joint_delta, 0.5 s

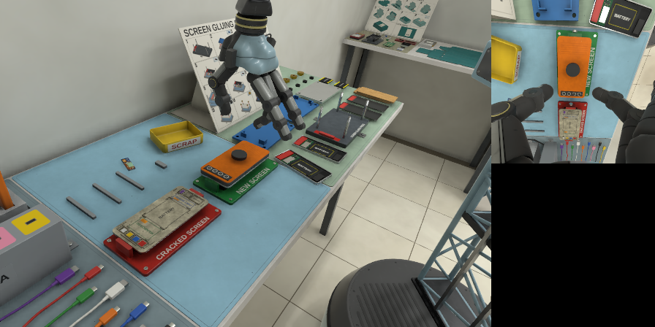R joints 25 41 18 111 -24 32 -131, 667 -110 962, 0 0 -100, -78 63 0, 64, tips 0 -45 170, 30 125 157, 0 43 172, -30 125 156. Torso joints 623. Camera 740 554 1285, -12 -82 -56, -99 7 10

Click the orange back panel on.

done
